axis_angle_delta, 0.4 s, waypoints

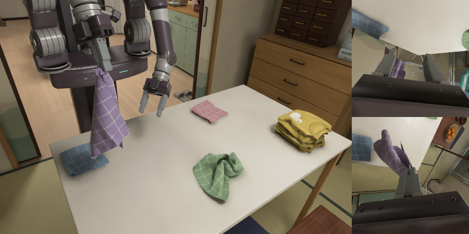R 503 -112 1170, 44 6 -90, 76 52 40, 3. L 427 59 935, 45 -58 -68, 79 62 0, 60. Base. Camera 1105 -288 1420, -69 47 -56, 54 84 4

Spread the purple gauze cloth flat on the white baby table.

right position: 0.0 0.0 0.0; gripper: 0.6
left position: 1.5 -1.6 1.0; rotation: -0.42 -0.47 0.78 0.6; gripper: 5.2
